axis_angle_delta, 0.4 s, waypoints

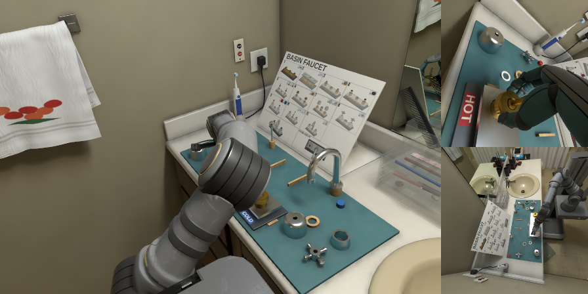R 404 -344 72, 0 0 -100, 86 -51 0, 33, tips 11 17 104, 21 61 105, 4 64 105. Base. Camera -302 -14 630, 77 -35 -54, -47 -87 -11

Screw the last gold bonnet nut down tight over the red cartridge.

position: 0.1 -0.1 0.0; rotation: 0.03 0.03 -1.00 13.8; gripper: 1.9; thumb: 0.6 3.8 -1.6; index: -0.4 -2.0 -0.6; middle: 0.0 -2.0 -0.7
base: 0.0 0.0 0.0
